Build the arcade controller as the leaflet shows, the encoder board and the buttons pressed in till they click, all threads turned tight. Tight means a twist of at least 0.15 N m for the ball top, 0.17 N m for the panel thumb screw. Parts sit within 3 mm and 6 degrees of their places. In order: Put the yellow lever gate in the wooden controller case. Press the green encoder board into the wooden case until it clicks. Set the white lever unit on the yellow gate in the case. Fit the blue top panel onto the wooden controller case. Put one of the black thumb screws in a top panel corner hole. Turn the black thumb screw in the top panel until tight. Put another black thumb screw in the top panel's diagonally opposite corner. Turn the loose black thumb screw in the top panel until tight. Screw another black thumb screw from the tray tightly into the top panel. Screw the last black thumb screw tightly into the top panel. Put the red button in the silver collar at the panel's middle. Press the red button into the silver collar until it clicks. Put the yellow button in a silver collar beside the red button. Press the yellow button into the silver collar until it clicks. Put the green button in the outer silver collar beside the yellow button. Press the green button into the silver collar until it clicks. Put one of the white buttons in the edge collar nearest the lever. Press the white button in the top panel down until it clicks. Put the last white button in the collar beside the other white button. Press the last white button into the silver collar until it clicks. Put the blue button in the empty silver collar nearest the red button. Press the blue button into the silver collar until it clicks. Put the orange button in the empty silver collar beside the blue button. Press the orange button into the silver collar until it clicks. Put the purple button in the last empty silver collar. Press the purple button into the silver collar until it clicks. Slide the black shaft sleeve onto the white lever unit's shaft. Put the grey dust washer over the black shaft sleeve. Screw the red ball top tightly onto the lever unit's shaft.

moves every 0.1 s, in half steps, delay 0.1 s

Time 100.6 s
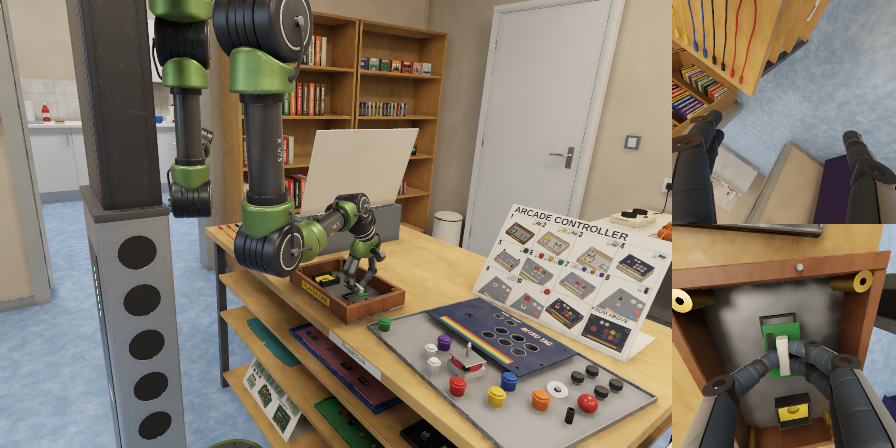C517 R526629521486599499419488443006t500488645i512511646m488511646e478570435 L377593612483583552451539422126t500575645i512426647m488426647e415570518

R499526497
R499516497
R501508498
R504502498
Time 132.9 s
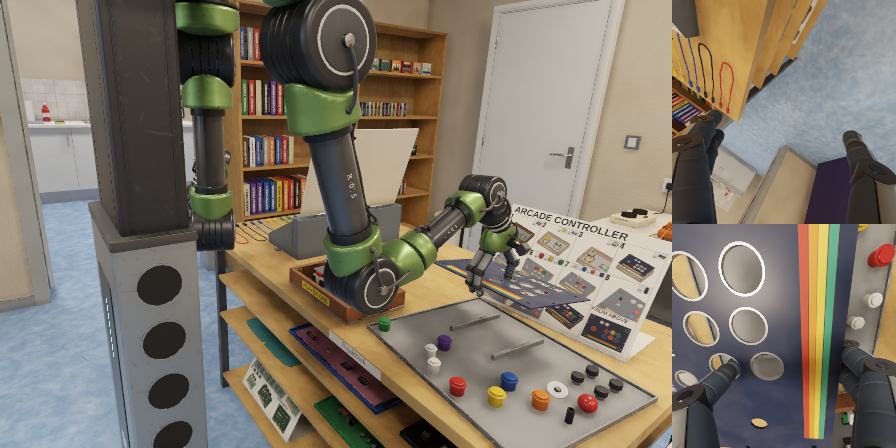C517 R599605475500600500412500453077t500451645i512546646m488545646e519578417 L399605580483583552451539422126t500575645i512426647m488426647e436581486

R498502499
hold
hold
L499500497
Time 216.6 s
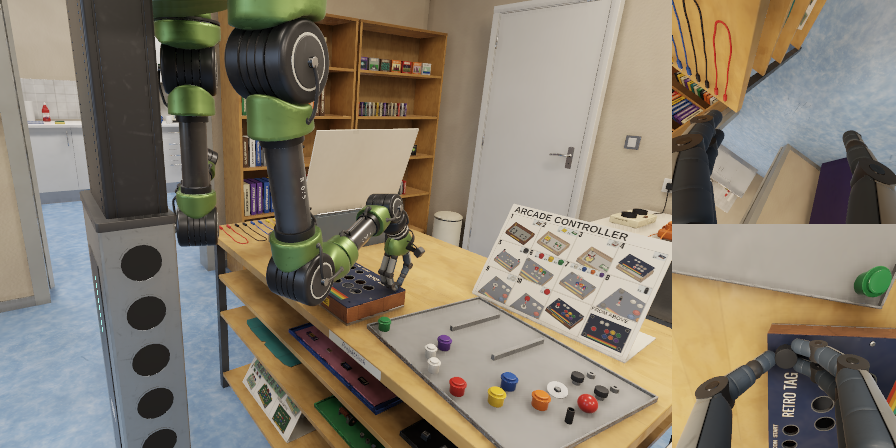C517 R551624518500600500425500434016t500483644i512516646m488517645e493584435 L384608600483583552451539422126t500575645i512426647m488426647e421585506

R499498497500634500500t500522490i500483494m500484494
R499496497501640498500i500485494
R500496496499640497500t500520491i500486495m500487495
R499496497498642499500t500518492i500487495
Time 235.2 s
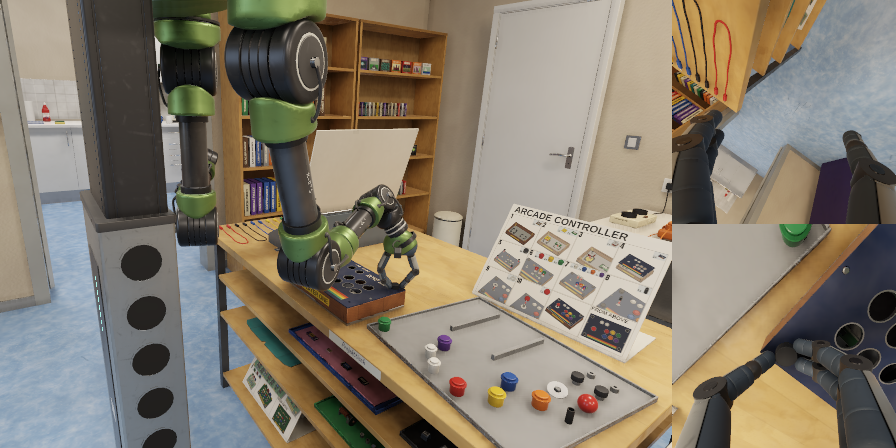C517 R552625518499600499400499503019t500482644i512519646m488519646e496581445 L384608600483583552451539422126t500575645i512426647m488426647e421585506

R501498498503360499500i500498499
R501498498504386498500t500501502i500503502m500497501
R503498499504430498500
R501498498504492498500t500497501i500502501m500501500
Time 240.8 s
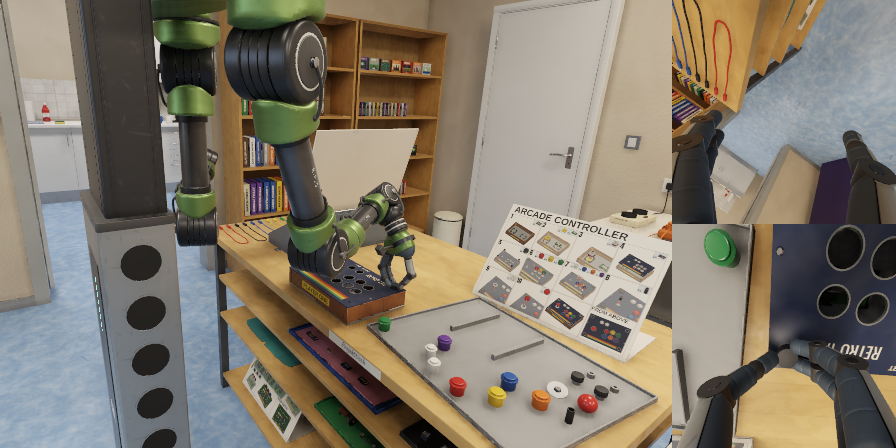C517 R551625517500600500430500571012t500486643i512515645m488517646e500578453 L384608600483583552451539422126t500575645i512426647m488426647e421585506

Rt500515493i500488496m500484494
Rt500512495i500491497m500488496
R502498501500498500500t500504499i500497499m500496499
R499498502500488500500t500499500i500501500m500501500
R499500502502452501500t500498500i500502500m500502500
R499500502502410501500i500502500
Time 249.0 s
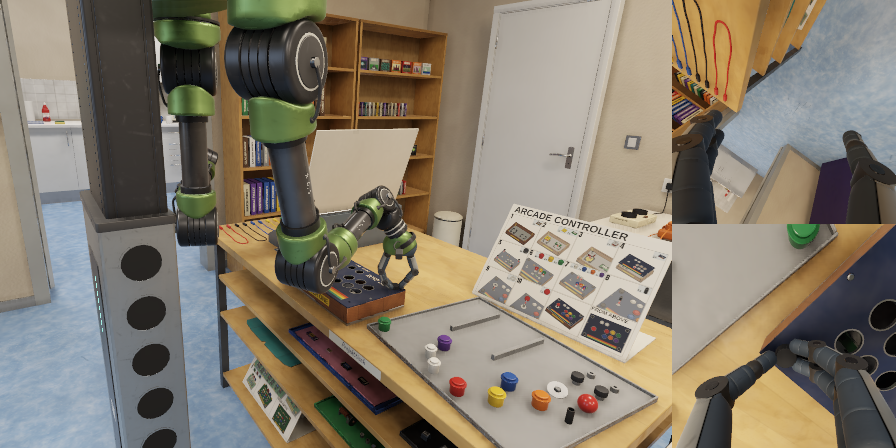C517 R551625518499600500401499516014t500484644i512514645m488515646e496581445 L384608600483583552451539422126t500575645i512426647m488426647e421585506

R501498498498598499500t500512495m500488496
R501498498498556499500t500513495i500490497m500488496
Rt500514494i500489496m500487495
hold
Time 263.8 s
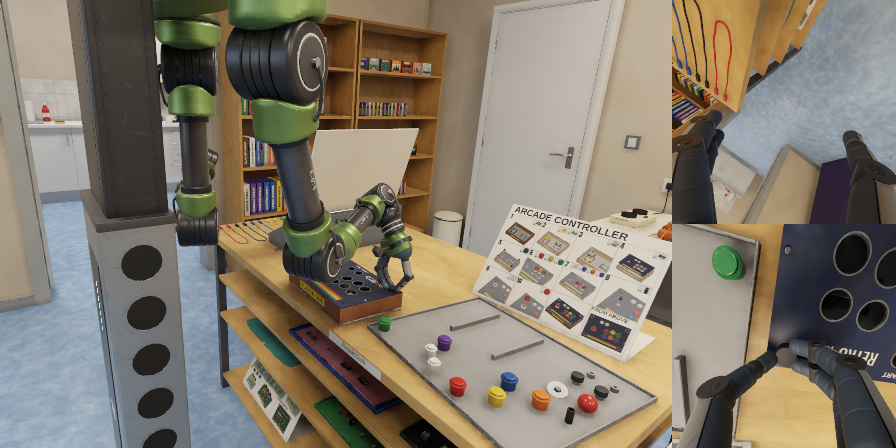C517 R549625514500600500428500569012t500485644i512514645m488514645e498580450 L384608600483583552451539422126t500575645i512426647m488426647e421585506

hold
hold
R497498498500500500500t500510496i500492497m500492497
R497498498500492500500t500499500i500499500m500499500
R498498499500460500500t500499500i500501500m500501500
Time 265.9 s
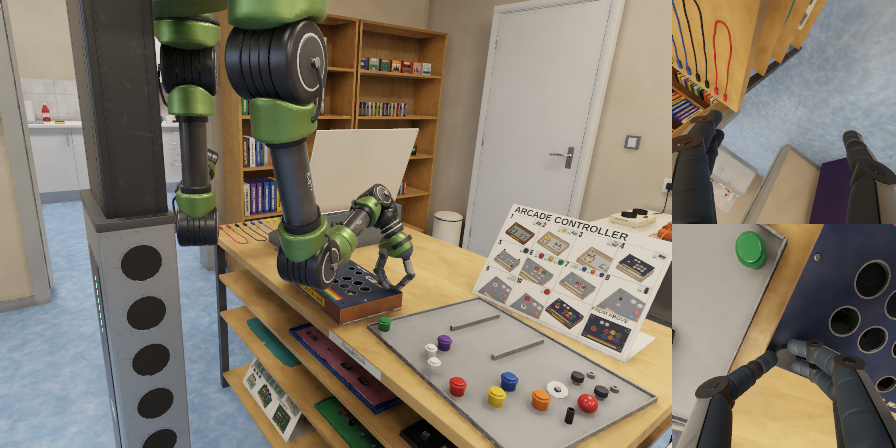C517 R549625514500600500413500550012t500484643i512512645m488515646e496581446 L384608600483583552451539422126t500575645i512426647m488426647e421585506

R500498500500548500500
R500498500500536500500i500486494m500481492
hold
hold
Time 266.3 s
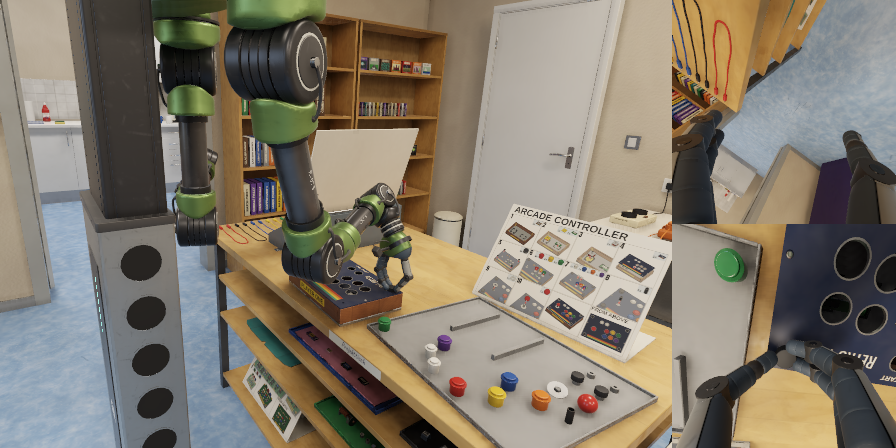C517 R548624514500600500427500569012t500485643i512511645m488516646e498580449 L384608600483583552451539422126t500575645i512426647m488426647e421585506

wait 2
Rt500510496i500494497m500489496
Rt500501500i500501500m500499500
Rt500499500i500502500m500501500
Rt500497500i500503500m500502500
Rt500497500i500503500m500503500
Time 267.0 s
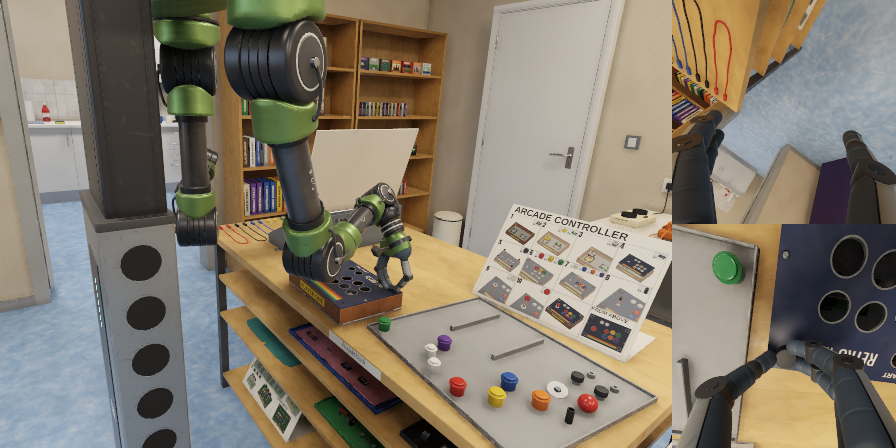C517 R548624514500600499429500570015t500483644i512512645m488518646e498580450 L384608600483583552451539422126t500575645i512426647m488426647e421585506

Rt500497500i500503500
hold
Rt500501500i500502500
hold
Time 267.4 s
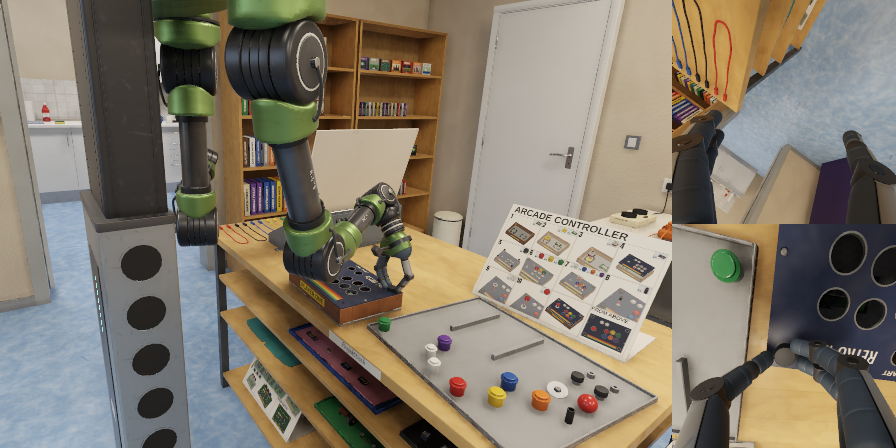C517 R549624514500600500429500570021t500480644i512516645m488520646e498579450 L384608600483583552451539422126t500575645i512426647m488426647e421585506

hold
Ri500499500
hold
R500500496
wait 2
R503476492t500495501i500508500m500504500
R511454486t500493501i500510500m500505500
R539448465501496498500
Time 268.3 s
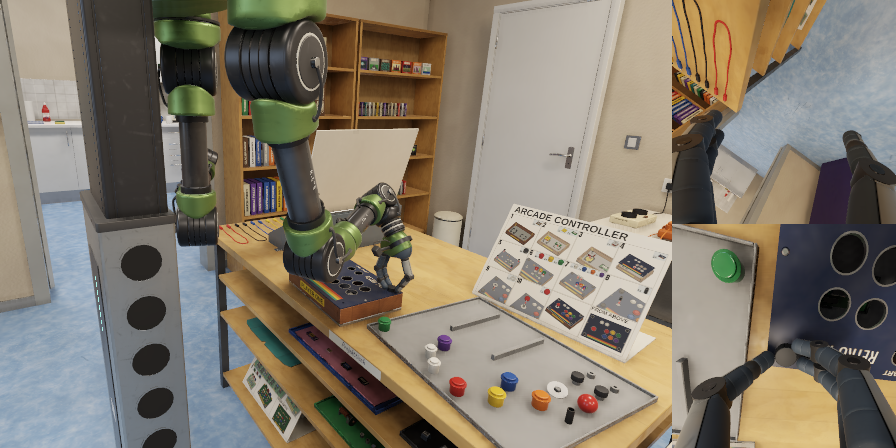C517 R549624514500600500429500570022t500480644i512518646m488521646e498580450 L384608600483583552451539422126t500575645i512426647m488426647e421585506

R567458443500494500500t500496501i500504501
R590476422500492500500
R601486412500492500500m500501500
R604494407500492500500t500499500
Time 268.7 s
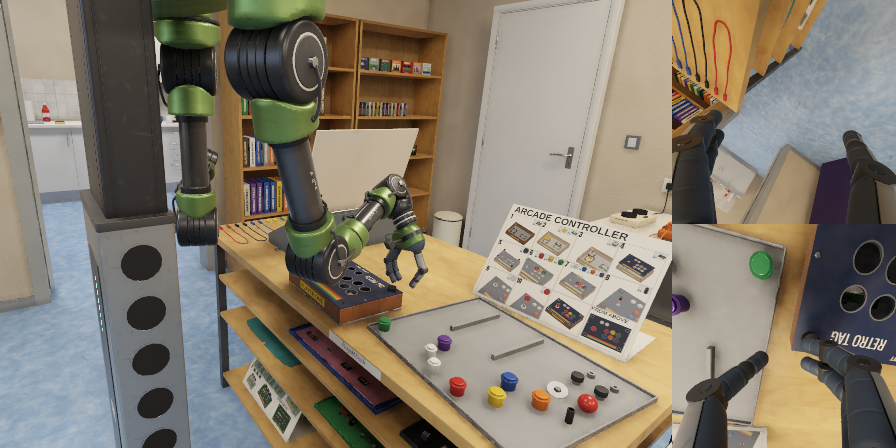C517 R557617507500600500427500569035t500474645i512526646m488525646e500580448 L384608600483583552451539422126t500575645i512426647m488426647e421585506

R606498409501492498500
R605502410499492497500
R605504410499490497500
R603506409499490497500
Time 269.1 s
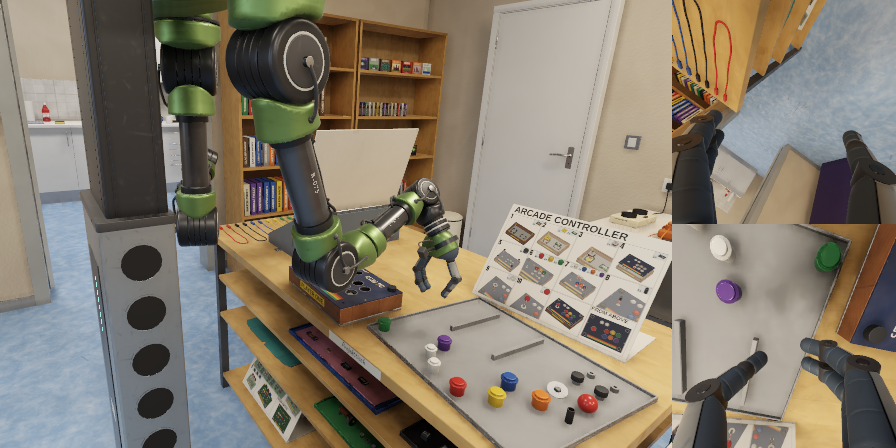C517 R574616493499600500424499565036t500473645i512526647m488526646e504580443 L384608600483583552451539422126t500575645i512426647m488426647e421585506

R603508409500492500500
R603508409500492500500
R605508410499492497500
R605510410499492497500
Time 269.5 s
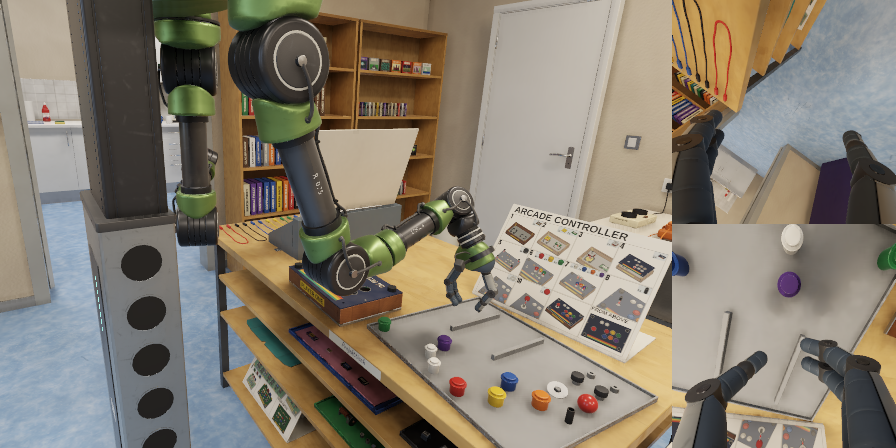C517 R591618478499600500421499561036t500473645i512526647m488526646e510580440 L384608600483583552451539422126t500575645i512426647m488426647e421585506

R605510410499492497500
R605512410501490498500
R602514411501490498500
R602516411501490498500
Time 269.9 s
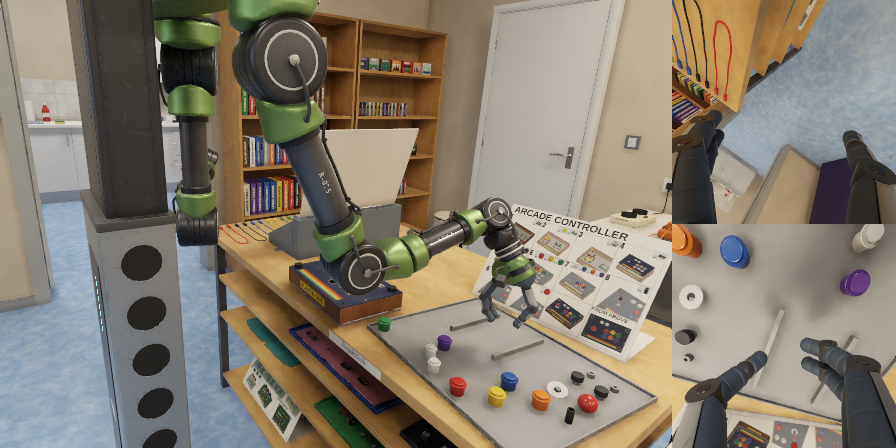C517 R609620464499600500418499557036t500473645i512526647m488526646e518577437 L384608600483583552451539422126t500575645i512426647m488426647e421585506

R602518411499492497500
R601520412499492497500
R597520415499492497500
R582518427
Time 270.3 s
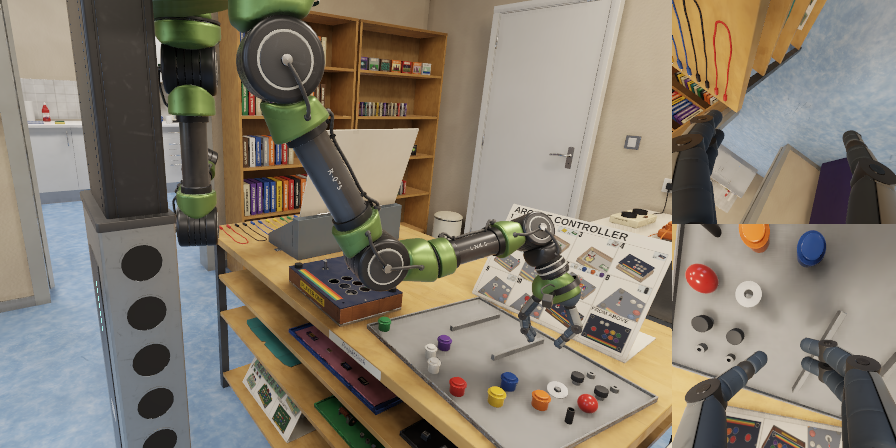C517 R625623450499600500415499553036t500473645i512526647m488526646e528573434 L384608600483583552451539422126t500575645i512426647m488426647e421585506

R564514444499494497500
R538508467
hold
R503498495500500500500
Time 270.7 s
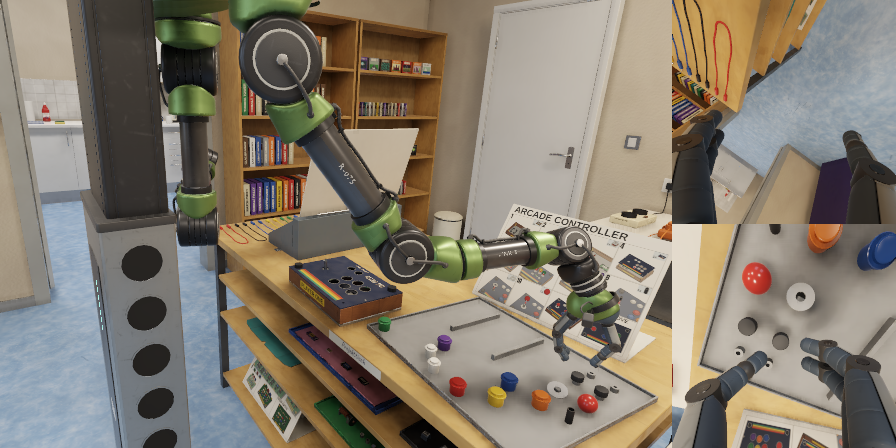C517 R637626440500600500413500550036t500473645i512526647m488526646e537568432 L384608600483583552451539422126t500575645i512426647m488426647e421585506

hold
R498498499
hold
hold
hold
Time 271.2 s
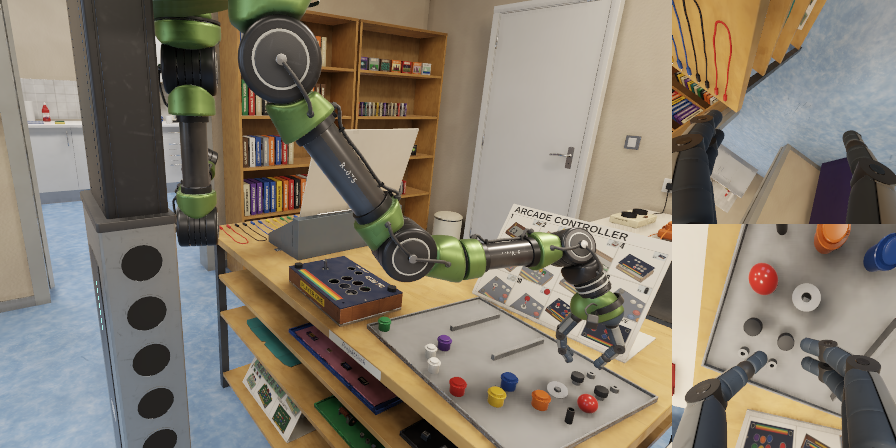C517 R638626439500600500413500550036t500473645i512526647m488526646e538567431 L384608600483583552451539422126t500575645i512426647m488426647e421585506

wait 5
R497498501
hold
hold
R497518501
R498538499
R498552499
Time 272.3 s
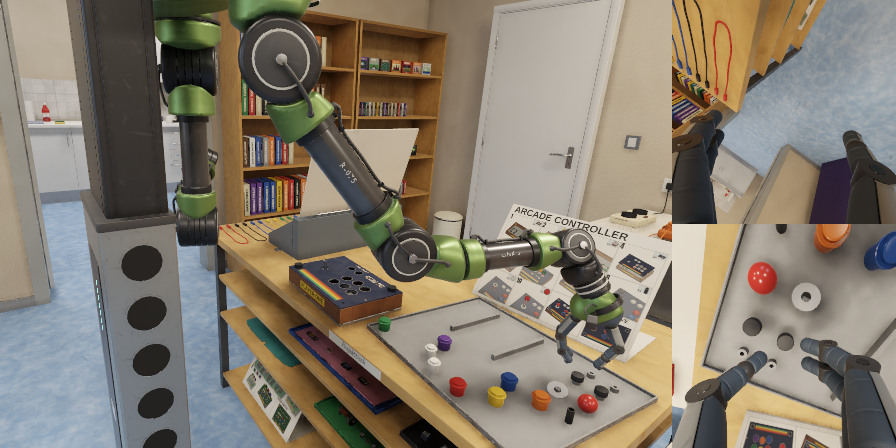C517 R638627440500600500413500550036t500473645i512526647m488526646e538567431 L384608600483583552451539422126t500575645i512426647m488426647e421585506

R498550499
R498534499
R498518499
hold
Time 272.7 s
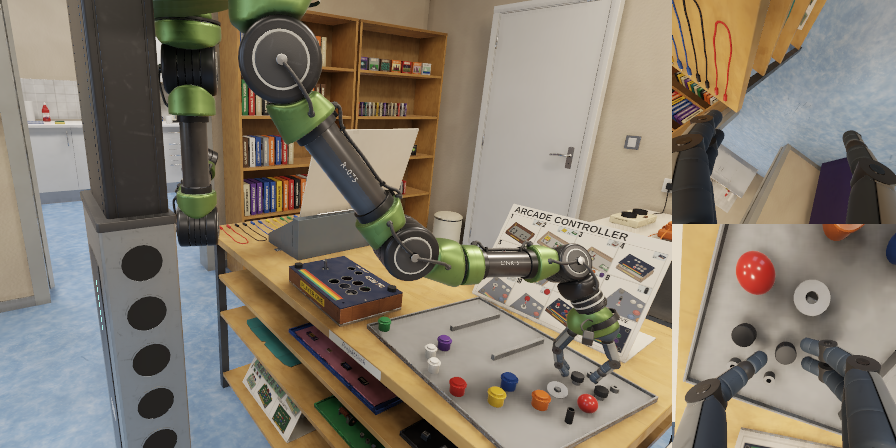C517 R638635439499600500413499550036t500473645i512526647m488526646e539567432 L384608600483583552451539422126t500575645i512426647m488426647e421585506

Rt500504500i500496500m500496500
Rt500511500i500488500m500488500
Rt500506500i500495500m500495500
Rt500504499i500496499m500497499
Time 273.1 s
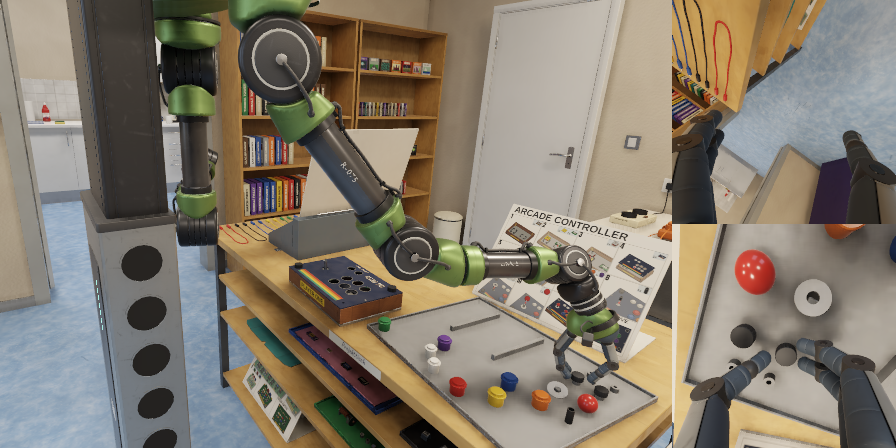C517 R638635439500600500413500550023t500479645i512520647m488520647e539566432 L384608600483583552451539422126t500575645i512426647m488426647e421585506

Rt500502500i500497500m500497500
Rt500502500i500498500m500498500
Rt500506498i500495499m500495499
Rt500511496i500491497m500491497
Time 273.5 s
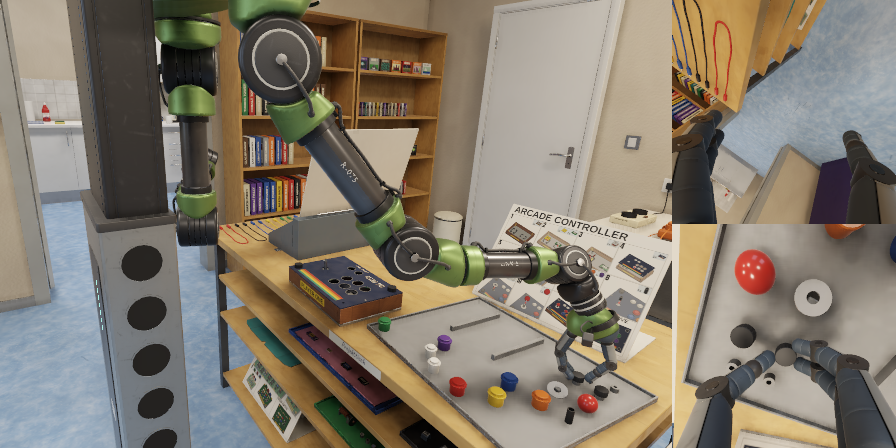C517 R638635439500600500413500550018t500482645i512517647m488517646e539566432 L384608600483583552451539422126t500575645i512426647m488426647e421585506

Rt500511496i500490497m500491497
Rm500491497
Ri500491497
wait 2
R498476499
R493454503
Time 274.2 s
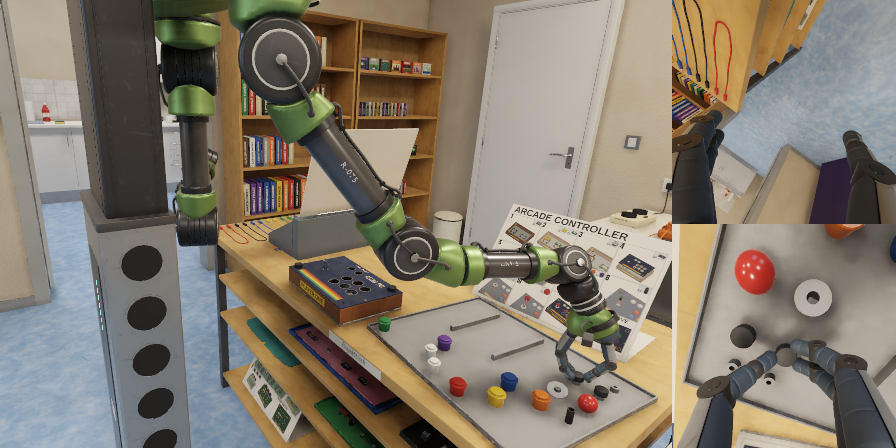C517 R638635439500600500413500550014t500484644i512515646m488516646e539567432 L384608600483583552451539422126t500575645i512426647m488426647e421585506

R477436521500492500500
R456432543500484500500
R432442570500474500500
R412452589500468500500
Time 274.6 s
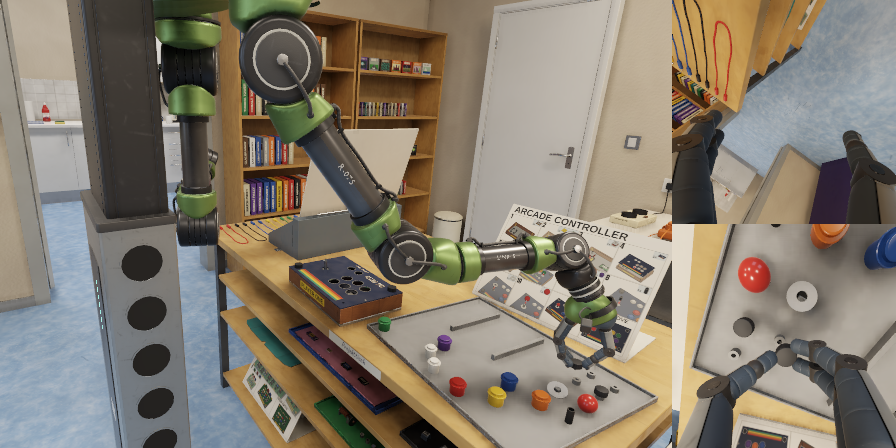C517 R635627442500600500412500547014t500484644i512515646m488516646e535569432 L384608600483583552451539422126t500575645i512426647m488426647e421585506

R402464601500464500500
R398468604500462500500
R398472604502462501500
R398474604501462503500
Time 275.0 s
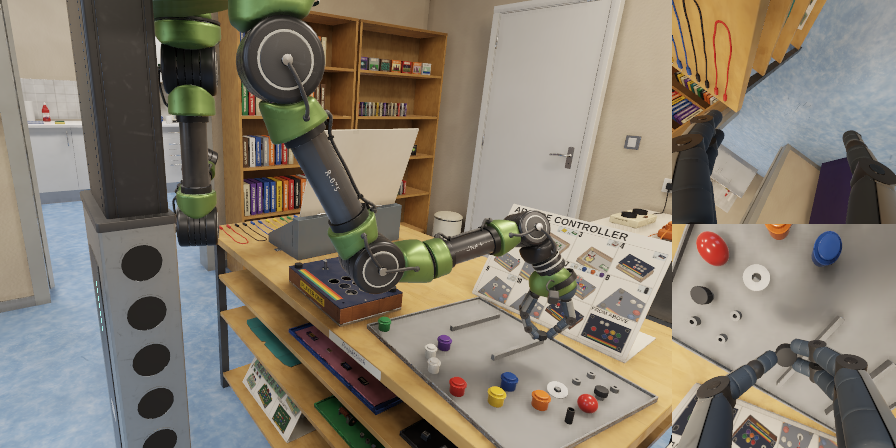C517 R621620457501600500405501530014t500484644i512515646m488515646e523576434 L384608600483583552451539422126t500575645i512426647m488426647e421585506

R397476605501462503500
R397478605499462502500
R397482605500462500500
R396484607502462501500
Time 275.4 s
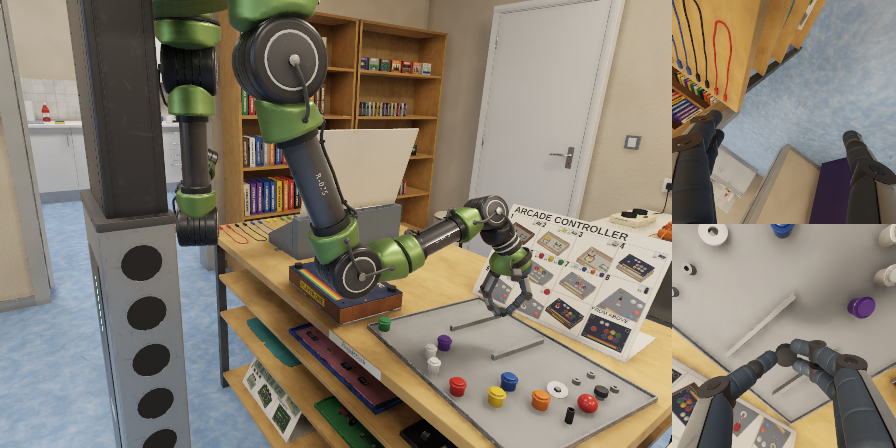C517 R607617472500600500401500512014t500484644i512515646m488515646e513579436 L384608600483583552451539422126t500575645i512426647m488426647e421585506

R396486607502462501500
R399486606502462501500
R397486605502462501500
R397486605502462501500
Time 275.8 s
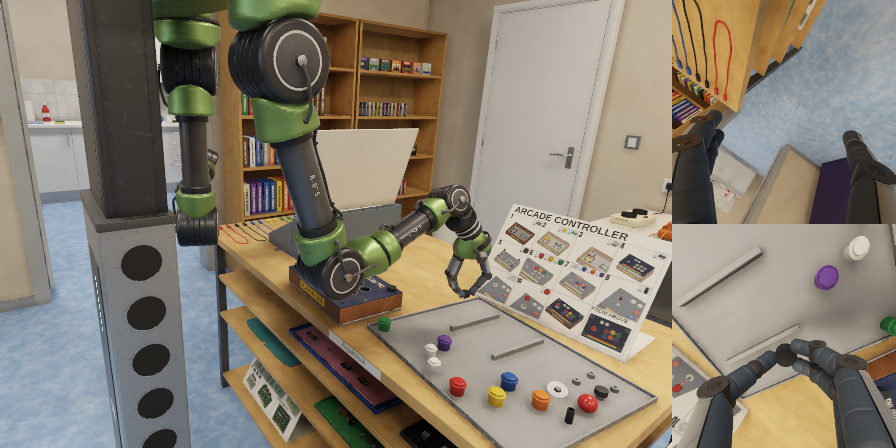C517 R588614492501600499401501488014t500484644i512515646m488515646e505581438 L384608600483583552451539422126t500575645i512426647m488426647e421585506

R397486605502462501500
R397488605501462503500
R397486605502462501500
R397486605502462501500
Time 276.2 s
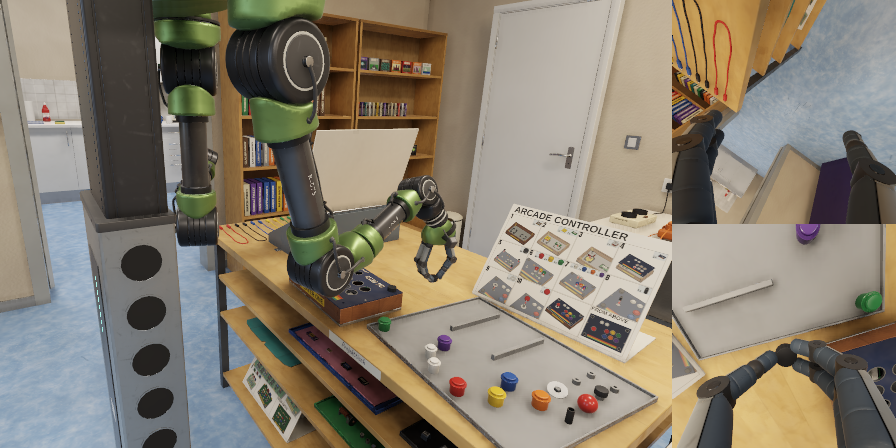C517 R572612509500600500406500467014t500484644i512515646m488515646e501581441 L384608600483583552451539422126t500575645i512426647m488426647e421585506

R397486605502462501500
R397488605502462501500
R397490605500462500500
R397494605500462500500
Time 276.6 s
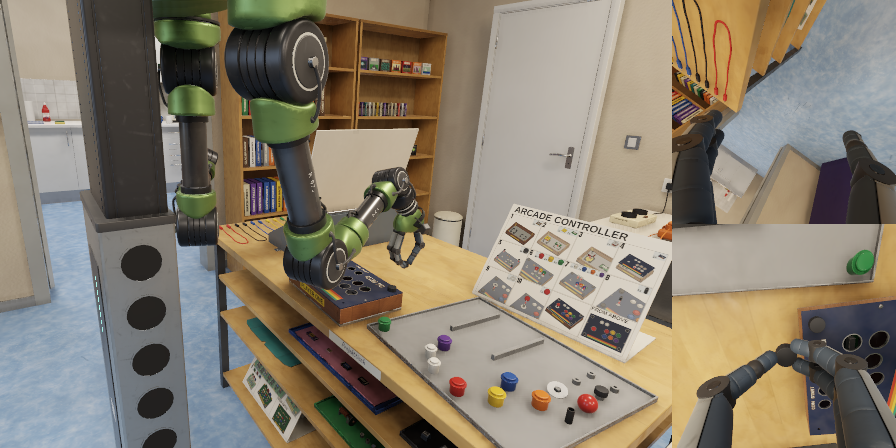C517 R556610527500600500415500448014t500484644i512515646m488515646e499580447 L384608600483583552451539422126t500575645i512426647m488426647e421585506

R397494605502462501500
R397498605502462501500
R397500605502462501500
R398502604502462501500
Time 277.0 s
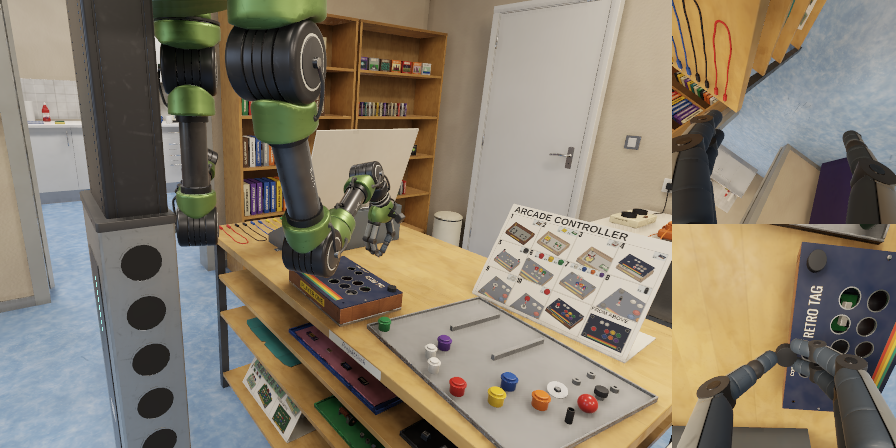C517 R539609544501600500428500431014t500484644i512515646m488515646e496578455 L384608600483583552451539422126t500575645i512426647m488426647e421585506

R399502602502462501500
R404502598502464501500
R420502582502470501500
R437502562502478501500
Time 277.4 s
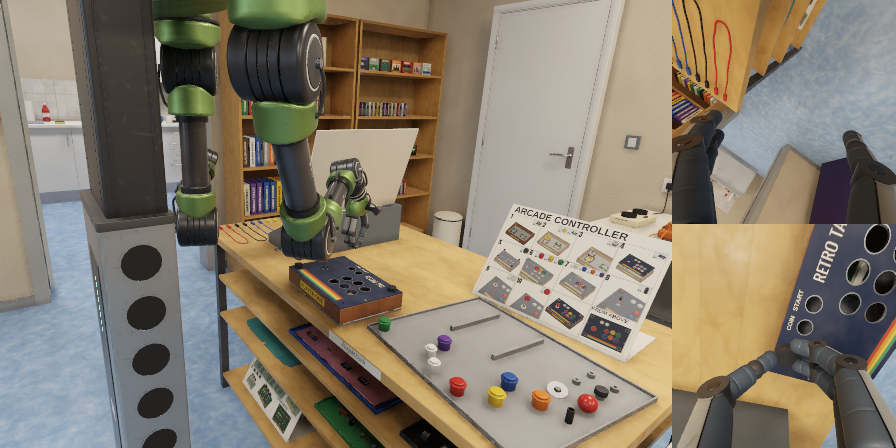C517 R523610561501600499444500417014t500484644i512515646m488515646e494574465 L384608600483583552451539422126t500575645i512426647m488426647e421585506

R463500536
R483498515502494501500
Ri500490496m500491497
hold
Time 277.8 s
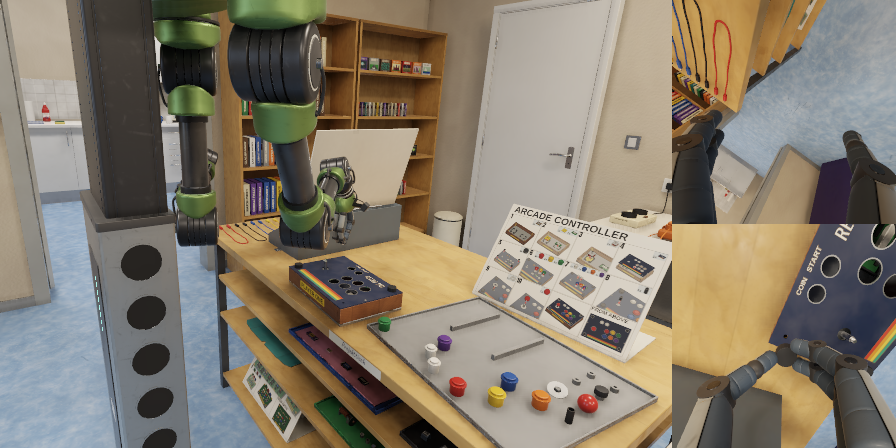C517 R515611569500600500452500412014t500484644i512515646m488515646e492571471 L384608600483583552451539422126t500575645i512426647m488426647e421585506

hold
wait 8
R500498496
hold
hold
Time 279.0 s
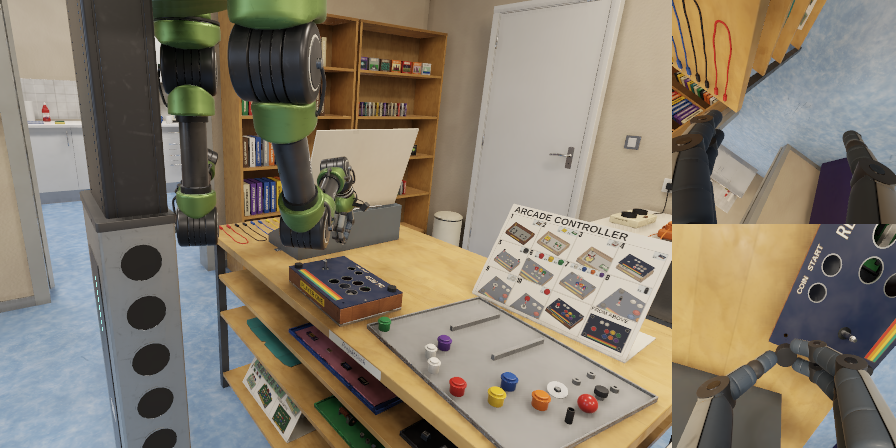C517 R515610570500600500452500412014t500484644i512515646m488515646e492571470 L384608600483583552451539422126t500575645i512426647m488426647e421585506

hold
hold
R499514497
R499532497
R499548494
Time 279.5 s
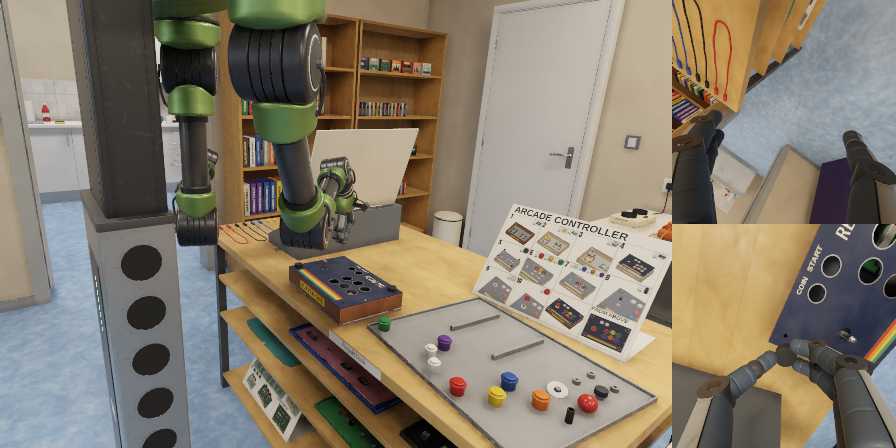C517 R515611570500600500452500412014t500484644i512515646m488515646e492571470 L384608600483583552451539422126t500575645i512426647m488426647e421585506

R500554496
R500548496
R500540496
R499528497
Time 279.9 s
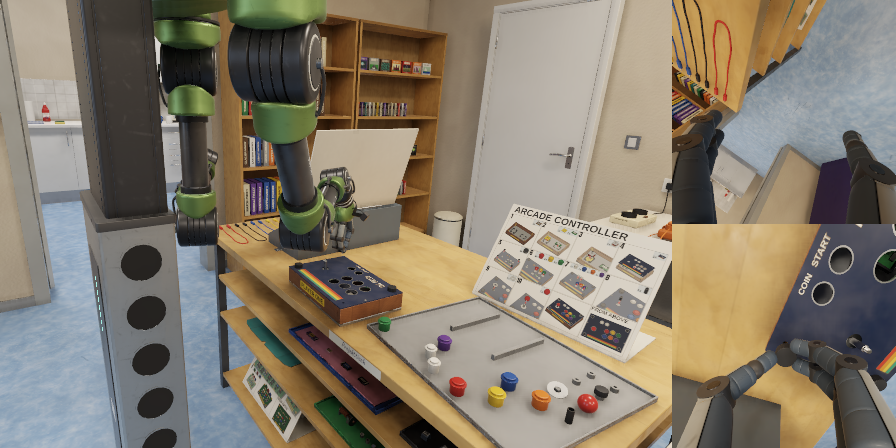C517 R515619569500600500452500412014t500484644i512515646m488515646e492572469 L384608600483583552451539422126t500575645i512426647m488426647e421585506

R499518497
R499512497
R499510497500508500500
R500506496500546500500
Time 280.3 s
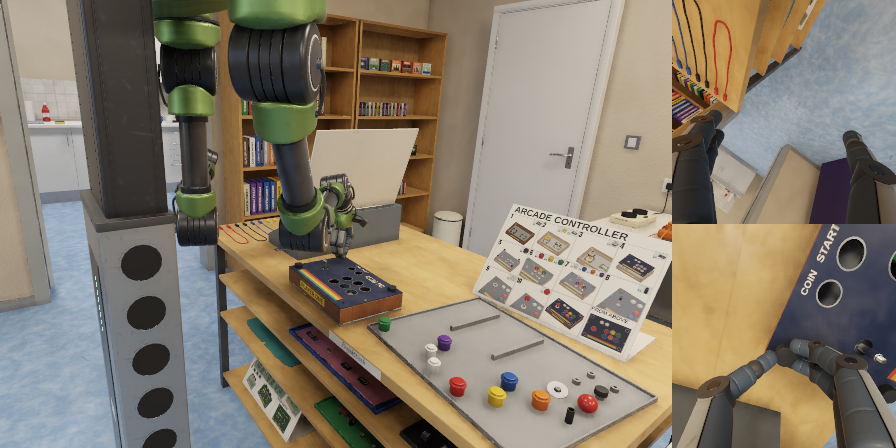C517 R515623569500600500452500412014t500484644i512515646m488515646e492572469 L384608600483583552451539422126t500575645i512426647m488426647e421585506

R500504496500588500500
R502500494500624500500
R500500496501640498500i500493498
R500500496501646498500
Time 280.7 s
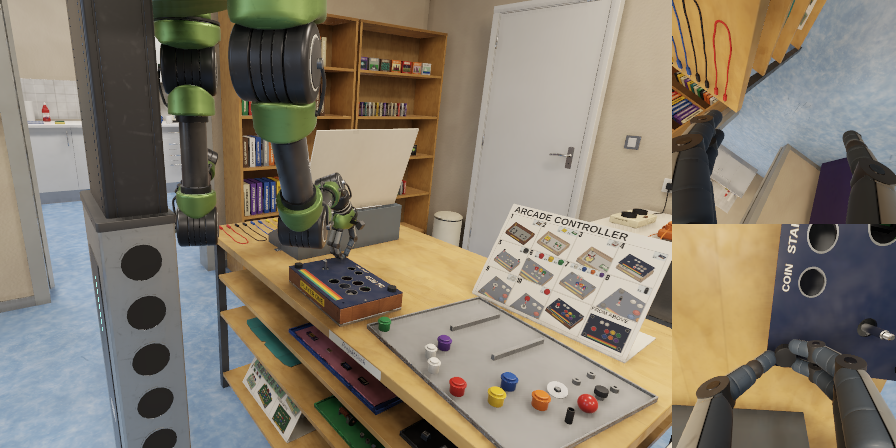C517 R515624569499600500424499435013t500483644i512514645m488515646e491570472 L384608600483583552451539422126t500575645i512426647m488426647e421585506

R502500494499640497500
R502498494499602497500
hold
R500500496498522499500
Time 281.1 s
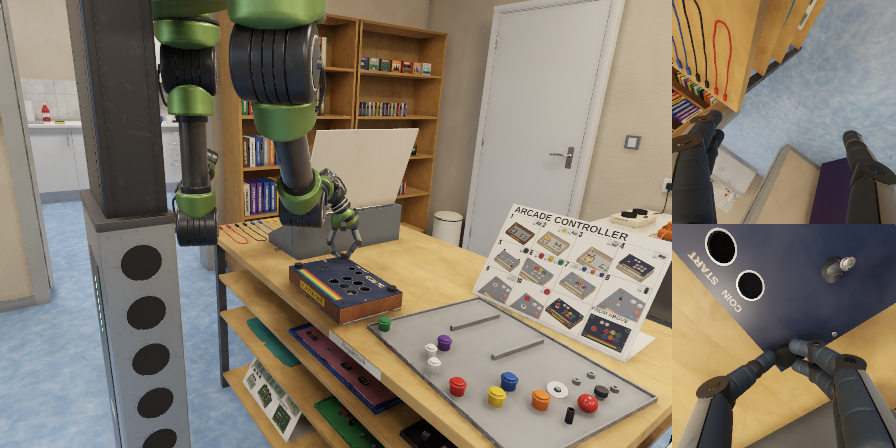C517 R515624569499600501400499505014t500484644i512514646m488515646e490561483 L384608600483583552451539422126t500575645i512426647m488426647e421585506

hold
hold
hold
R499500497500498500500t500505499i500496499m500496499
